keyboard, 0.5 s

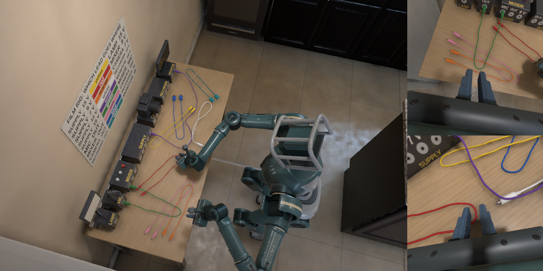R -111 1633 700, -50 70 50, 71 0 71, 18. L -39 1445 333, -59 79 16, 25 0 97, 12. Base. Camera 2429, 2 89 45, 100 -2 0

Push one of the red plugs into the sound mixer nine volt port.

R> d2 r3 x18
